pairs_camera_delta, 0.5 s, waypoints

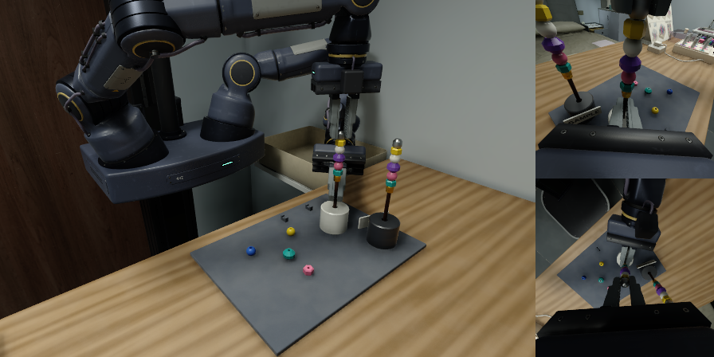R 136 -88 603, 2 90 43, 100 -5 7, 15. L 138 32 659, -19 77 -61, -98 -8 20, 6. Base. Camera 1189, -2 -90 -44

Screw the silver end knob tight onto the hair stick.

R: position x=+0 y=+0 z=+0 rotation rx=+0.7 ry=+55.7 rz=+27.1 grip=-4 | L: position x=+0 y=+0 z=+0 rotation rx=-0.2 ry=-0.1 rz=+0.0 grip=-6 | base forward=+0 left=+0 turn_left=+0.0
